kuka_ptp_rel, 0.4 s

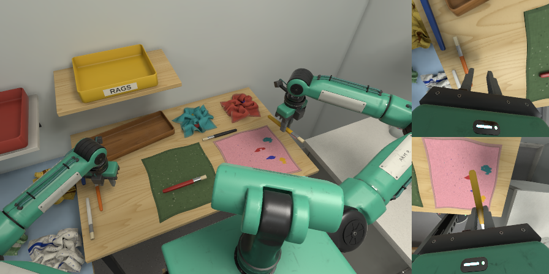R joints -40 108 49 117 105 -90 25, 472 -405 182, 1 0 -100, 26 -97 1, 14. L joints 85 56 -84 112 82 -88 32, 564 272 75, 13 -1 -99, -41 -91 -5, 31. Torso joints 625. Base. Camera -68 157 921, 61 -27 -74, -39 -92 1

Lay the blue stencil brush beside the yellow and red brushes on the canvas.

R: PTP_REL {A1 -0.09, A2 0.03, A3 -0.04, A4 -0.01, A5 -0.05, A6 0.10, A7 0.00}
R: GRIP(0.0)
L: PTP_REL {A1 -2.19, A2 2.34, A3 1.19, A4 -7.23, A5 -3.77, A6 5.40, A7 3.30}
